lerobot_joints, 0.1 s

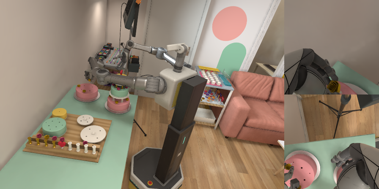R joints 88 36 -67 64 -71 75 -41, 703 72 340, 7 91 -41, -3 -41 -91, 104, tips 9 -10 133, 25 112 135, 6 113 135, -11 113 131. L joints 72 43 -61 55 -130 63 -128, 847 265 146, 4 2 -100, -94 -35 -5, 22, tips 15 -32 134, 26 -69 135, 7 -70 136, -11 -47 60. Torso joints 731. Base. Camera -629 1175 1027, 56 -66 -50, -70 -70 15
{"right_j1.pos": 87.9, "right_j2.pos": 35.7, "right_j3.pos": -67.0, "right_j4.pos": 64.0, "right_j5.pos": -71.0, "right_j6.pos": 74.7, "right_j7.pos": -41.4, "right_grip.pos": 100, "right_thumb_x.pos": 8.8, "right_thumb_y.pos": -10.0, "right_thumb_z.pos": 133.1, "right_index_x.pos": 24.9, "right_index_y.pos": 112.3, "right_index_z.pos": 134.9, "right_middle_x.pos": 6.5, "right_middle_y.pos": 112.7, "right_middle_z.pos": 135.3, "right_ring_x.pos": -11.4, "right_ring_y.pos": 113.1, "right_ring_z.pos": 131.3, "left_j1.pos": 72.1, "left_j2.pos": 43.1, "left_j3.pos": -60.6, "left_j4.pos": 55.2, "left_j5.pos": -130.2, "left_j6.pos": 63.1, "left_j7.pos": -127.9, "left_grip.pos": 21, "left_thumb_x.pos": 15.4, "left_thumb_y.pos": -31.6, "left_thumb_z.pos": 134.1, "left_index_x.pos": 26.2, "left_index_y.pos": -68.8, "left_index_z.pos": 135.1, "left_middle_x.pos": 7.1, "left_middle_y.pos": -70.1, "left_middle_z.pos": 135.6, "left_ring_x.pos": -11.0, "left_ring_y.pos": -47.1, "left_ring_z.pos": 60.2, "t1.pos": 731.0, "forward.pos": 0.0, "left.pos": 0.0, "turn_left.pos": 0.0}

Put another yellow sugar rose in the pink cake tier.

{"right_j1.pos": 87.9, "right_j2.pos": 35.7, "right_j3.pos": -67.0, "right_j4.pos": 64.0, "right_j5.pos": -71.0, "right_j6.pos": 74.7, "right_j7.pos": -41.4, "right_grip.pos": 100, "right_thumb_x.pos": 8.8, "right_thumb_y.pos": -9.9, "right_thumb_z.pos": 133.1, "right_index_x.pos": 24.9, "right_index_y.pos": 112.2, "right_index_z.pos": 134.9, "right_middle_x.pos": 6.5, "right_middle_y.pos": 112.7, "right_middle_z.pos": 135.4, "right_ring_x.pos": -11.4, "right_ring_y.pos": 113.0, "right_ring_z.pos": 131.4, "left_j1.pos": 71.9, "left_j2.pos": 43.1, "left_j3.pos": -60.7, "left_j4.pos": 55.3, "left_j5.pos": -130.2, "left_j6.pos": 62.9, "left_j7.pos": -127.8, "left_grip.pos": 6, "left_thumb_x.pos": 16.5, "left_thumb_y.pos": -44.7, "left_thumb_z.pos": 131.1, "left_index_x.pos": 24.5, "left_index_y.pos": -63.4, "left_index_z.pos": 133.1, "left_middle_x.pos": 6.8, "left_middle_y.pos": -62.4, "left_middle_z.pos": 132.7, "left_ring_x.pos": -11.0, "left_ring_y.pos": -47.2, "left_ring_z.pos": 60.3, "t1.pos": 731.0, "forward.pos": 0.0, "left.pos": -0.2, "turn_left.pos": 0.0}
